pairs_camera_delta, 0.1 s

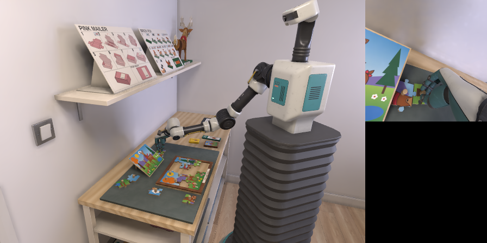R -145 181 1494, -1 93 36, -76 -24 61, 4, tips 15 36 125, 24 57 126, 6 54 125, -10 41 61, -21 40 55. Base. Camera 742, 1 -93 -36

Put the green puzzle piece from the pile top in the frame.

position x=+7 y=-7 z=+19 grip=-4 thumb thumb_x=+1 thumb_y=+6 thumb_z=-2 index index_x=-1 index_y=-4 index_z=-1 middle middle_x=+0 middle_y=-2 middle_z=-1 ring ring_x=+0 ring_y=+0 ring_z=+0 little little_x=+1 little_y=+0 little_z=+0 | base forward=+0 left=+0 turn_left=+0.0
